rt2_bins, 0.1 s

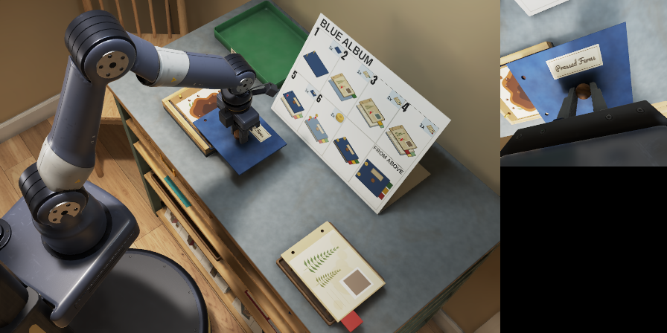R 460 -198 95, 1 0 -100, -36 -93 0, 27. Base. Camera -197 -645 1196, 45 29 -84, 52 -85 -1

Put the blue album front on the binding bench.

0 120 110 128 128 128 128 233 128 128 128
